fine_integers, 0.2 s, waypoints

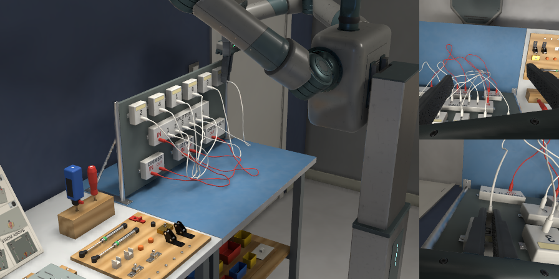R 660 -266 1208, 12 1 -99, 0 100 1, 11. L 367 157 1469, 0 0 -100, -21 98 0, 128. Base. Camera -576 1731 1909, 51 -77 -38, -84 -55 -1
65979,-26558,120803,-45,30167,92,1080,36663,15676,146883,-3368,31197,-45,12800,0,0,0

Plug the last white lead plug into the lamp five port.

67157,-26618,120794,-18,29870,126,43,36899,15585,146772,-3374,31214,-33,12800,50,19,-3
